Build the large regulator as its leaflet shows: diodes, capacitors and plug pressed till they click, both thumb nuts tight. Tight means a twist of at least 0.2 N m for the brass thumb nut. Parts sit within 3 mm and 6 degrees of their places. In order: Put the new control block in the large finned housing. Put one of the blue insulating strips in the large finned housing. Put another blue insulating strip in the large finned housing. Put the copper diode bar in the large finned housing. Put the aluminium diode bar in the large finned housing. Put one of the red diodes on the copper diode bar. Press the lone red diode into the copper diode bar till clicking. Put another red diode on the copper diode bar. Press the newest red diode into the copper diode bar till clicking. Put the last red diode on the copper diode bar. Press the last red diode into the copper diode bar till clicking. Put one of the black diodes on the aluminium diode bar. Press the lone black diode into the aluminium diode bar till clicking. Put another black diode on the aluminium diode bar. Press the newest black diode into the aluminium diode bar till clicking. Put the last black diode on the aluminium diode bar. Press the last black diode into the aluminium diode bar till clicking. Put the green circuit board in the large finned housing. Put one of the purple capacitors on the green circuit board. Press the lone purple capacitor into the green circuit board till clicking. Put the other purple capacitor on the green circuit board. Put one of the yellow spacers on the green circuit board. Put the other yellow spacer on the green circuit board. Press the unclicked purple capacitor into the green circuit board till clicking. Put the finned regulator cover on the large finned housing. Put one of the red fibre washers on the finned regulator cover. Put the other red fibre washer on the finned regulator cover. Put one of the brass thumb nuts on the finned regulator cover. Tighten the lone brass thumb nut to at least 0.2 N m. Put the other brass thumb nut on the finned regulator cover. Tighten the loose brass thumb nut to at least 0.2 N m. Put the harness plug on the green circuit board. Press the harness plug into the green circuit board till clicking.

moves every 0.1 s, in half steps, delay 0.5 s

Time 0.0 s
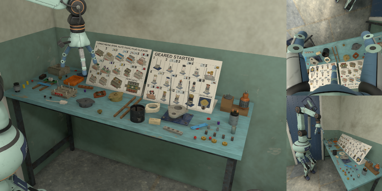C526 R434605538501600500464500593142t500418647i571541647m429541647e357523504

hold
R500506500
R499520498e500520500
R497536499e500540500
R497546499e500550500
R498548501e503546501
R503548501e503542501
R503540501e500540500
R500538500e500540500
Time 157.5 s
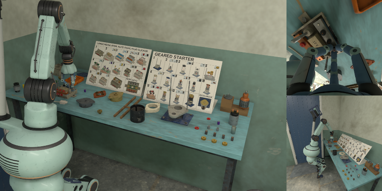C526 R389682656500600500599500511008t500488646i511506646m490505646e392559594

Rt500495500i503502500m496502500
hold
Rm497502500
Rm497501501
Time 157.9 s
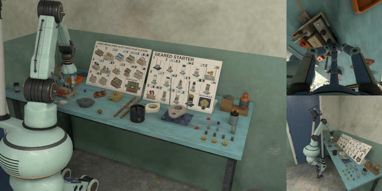C526 R389682656500600500599500511009t500488646i512506646m490506646e392559594

R500498500t500498501
R500482500
R501468502t500499500m498501500
R501476502m499501500
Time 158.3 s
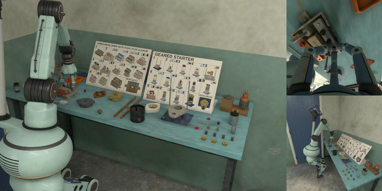C526 R389682656500600500599500511016t500484646i515508646m487507646e392559594

Ri500501500
hold
Rt500504500i496498500m504498500
hold
Rt500504500i496498500m505498500
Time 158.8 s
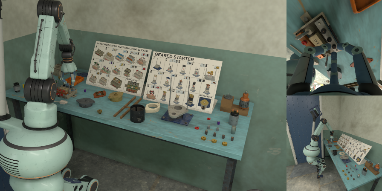C526 R389679656500600500599500511019t500482647i515508647m485508647e392558592

Rt500504500i495497500m505498500
Rt500504500m505498500
Rt500504501i495497500m505497500
Rt500504501i495497500m505497500
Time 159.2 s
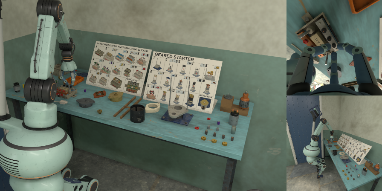C526 R389678656500600500599500511019t500483646i515508647m484508647e392557591

Rt500505500i495497500m505497500
Rt500506499
R500506500t500505497i494497496m506497496
R500512500t500506498i493496496m507496496
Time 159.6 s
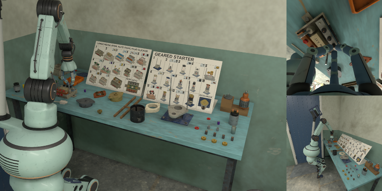C526 R389678656500600500599500511007t500488646i509505647m490506647e392557591

R500514500i493496496m507496496
R500514500t500505498
R499516498t500505498i492495496m506496497
R499520498t500506497i490494495m506496497
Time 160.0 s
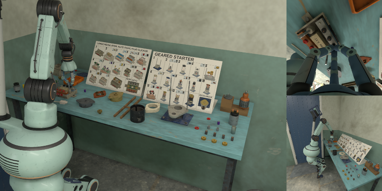C526 R389678656500600500599500511000t500491647i507504648m493504648e392557591

R501520497i491495495m507496496
hold
hold
R493500507498502501500t500505497
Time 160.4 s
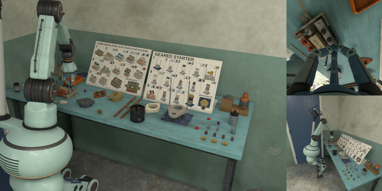C526 R389679656500600501599500511000t500494647i505503647m496502646e392558593

R480484517500506504500t500500499i497498497m500499499
R456484542505518511500t500489500i507505499m491505500
R432492568507528519500t500487499i515509499m488505498
R417500582509530525500t500485500i515508500m496498495
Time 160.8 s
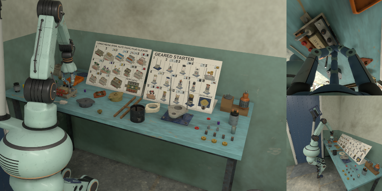C526 R389680656500600501599500511000t500494647i505503648m497502646e392558593

R409506587510532527500t500490501m508481493
R404506590509534530500t500494501m525464493
R413504582508534531500m509489496
R419500581508532531500m502499500
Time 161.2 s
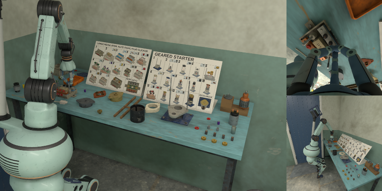C526 R385677660496600502600504504009t500492646i506504647m484515651e391559594

R423502576504530528500
R436516560502524522500m499502502
R458526541503516515500
R480520520502508511500
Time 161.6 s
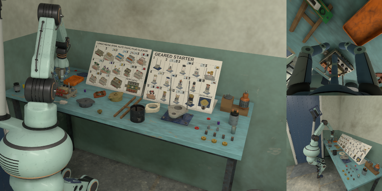C526 R366677677481598509596521482032t500477647i520511647m478513646e388565603

hold
hold
R498500501
hold
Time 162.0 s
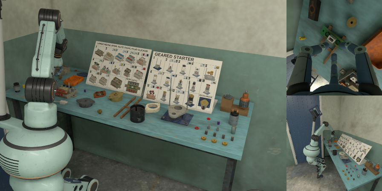C526 R352678691466593516586537465031t500476647i521512647m480511646e384572612

R492508503
R487514506
R484518508500498500500
R484516508
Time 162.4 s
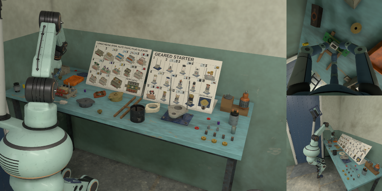C526 R348681695462591518582542461032t500476647i521512647m479512647e384575614

R491510504
hold
hold
R500500500t500505500i495498500m504497500
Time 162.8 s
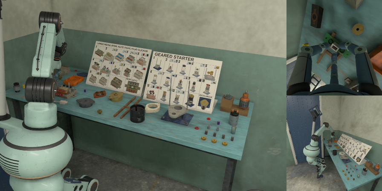C526 R346682695462591518582542461032t500476647i521512647m479512647e383576615

hold
Rt500505500i495498500m505497500
Rt500505500i496497500m505498500
Rt500504499i496497498m505498498
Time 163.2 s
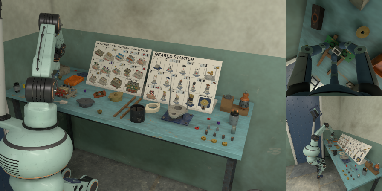C526 R344685697462591518582542461032t500476647i521512647m479512647e382578617

Rt500502500i498498500m502499500
Rt500503499i495498498m505497498
Rt500505498i491496496m509495496
Rt500500501i498500500m501500500
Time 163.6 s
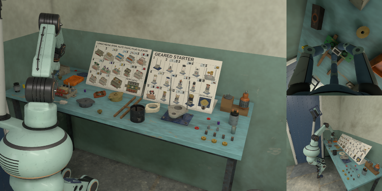C526 R344685697462591518582542461022t500481647i516510647m484509647e382578617

Rt500498501m501501500
hold
Rm502501500
Ri497500499
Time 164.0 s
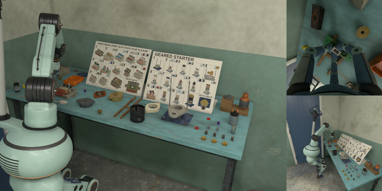C526 R344685697462591518582542461017t500485646i515508647m485508647e382578617

R500490500
R500472500m503500499
R504444495i497500499
R510416486
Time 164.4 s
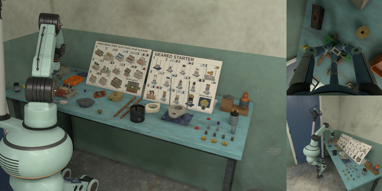C526 R344685697462591518582542461017t500485647i515508647m485508647e382578617

R518404476i496499499m504500499
R526402467m504500498
R535420454i496499498m504499498
R547444439m504499498
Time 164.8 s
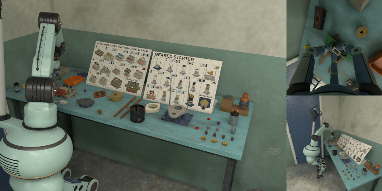C526 R344681696462591518582542461017t500484647i515508647m485508647e382576615

R557470423
R567488412i496499498
R569498408m505499498
R570502405i495499498
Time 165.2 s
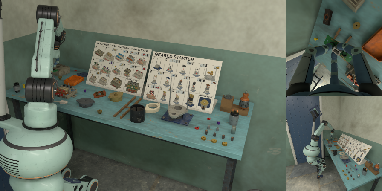C526 R349660691462590519582543461017t500484647i514508647m486509647e385566605

R570510405
R565524413
R551540434
R527550464
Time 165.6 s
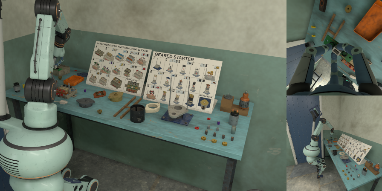C526 R362655674462590519582543462016t500484647i514508647m486508647e390556589

R512542485m505499498
R504522495m506499498
Ri494499498
Rm506498498
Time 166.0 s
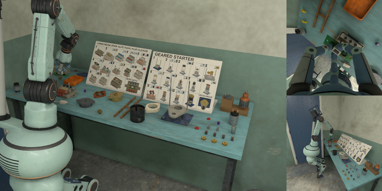C526 R376658655461590519582543462016t500484647i514508647m486508647e393550575

hold
hold
R498506501499502498500
R497512502498504497500
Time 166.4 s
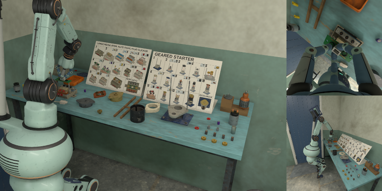C526 R379665651462591518582542461016t500484647i514508647m486508647e394551576

R498516501
R500514500i493499498m506499498
Rm506500498
hold
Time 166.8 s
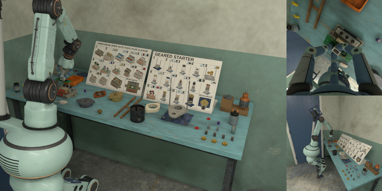C526 R379665651462591518582542461016t500484647i514508647m486507647e394551576

Rm506501498
Rm506502498
R499506498i493501498
R499518498
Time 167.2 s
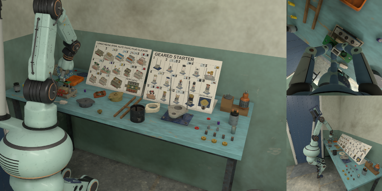C526 R378668652463591518582541460015t500484647i514507646m486506646e394551578

R500526500m507501498
R500528500m507501498
R500528500i493499497
R500528500
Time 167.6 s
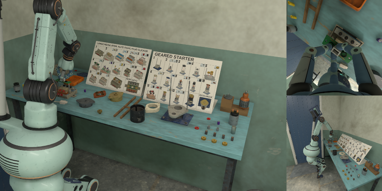C526 R378668652463591518582541460015t500484647i514507647m486507646e394551578

R502526499t500493500i499503497m501503498
R502514499i500503497m500504498
R500504500i501503498m499504498
Ri502503499m499504499
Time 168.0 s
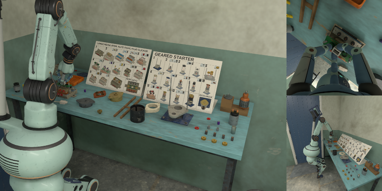C526 R378673652463591518582541460016t500484647i514508647m486509647e395553581

Ri502502500m498502500
Ri503501501m498501501
Ri503500502m497499501
Ri503499502m497498501
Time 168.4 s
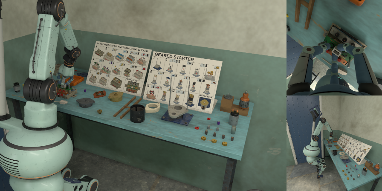C526 R378678652463591518582541460023t500479647i515510645m485511646e395554585

hold
R500494500
R506468501
R515442502501500502500t500501500i499499500
R540432503503500508500t500504499i495497498m504497499
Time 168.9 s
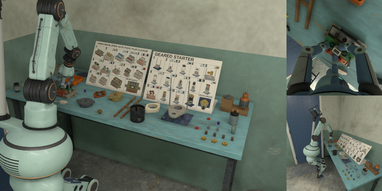C526 R378678652463591518582541460028t500478647i518512646m482513646e395554585

R566438507508502516500t500501500i499500500m499500500
R595468511516504528500t500504498i495497498m504498498
R610494512520506539500t500499501i501501501m500500501
R610518512524506541500
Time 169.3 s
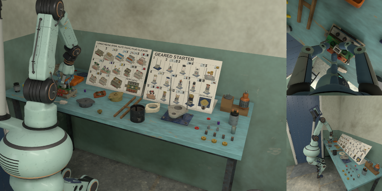C526 R379675652463591518582541460029t500478647i520511647m481511646e395553583

R595538511520504535500t500498501i502501501
R569566508511504521500
R544590505504502507500
R523592502
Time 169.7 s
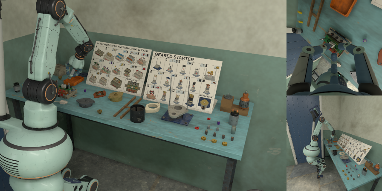C526 R395662654450583526573556462023t500481646i516509646m483510645e398552578

R513578501
R506544498
hold
hold
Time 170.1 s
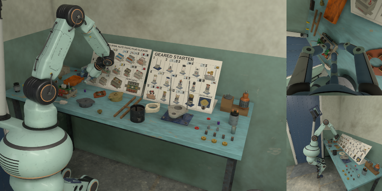C526 R413672656435567536558575468025t500479647i518510647m482510647e416563591

R500500500
R499502503
R491506508
R481510512
